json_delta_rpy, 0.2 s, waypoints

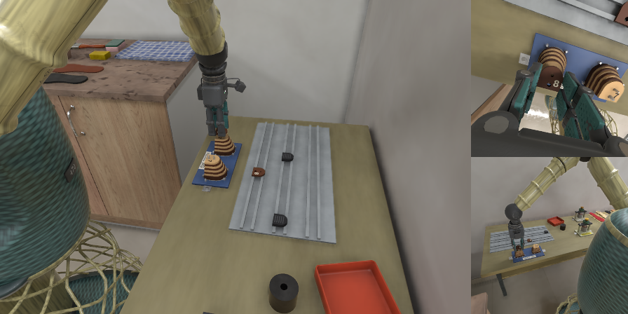R 542 235 90, 1 -1 -100, -28 -96 0, 34. Base. Camera 535 -573 591, 5 79 -61, 99 -10 -4

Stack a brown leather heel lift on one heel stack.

{"arm": {"position": {"x": 0.0, "y": -0.2, "z": -5.8}, "grip": 0.26}}
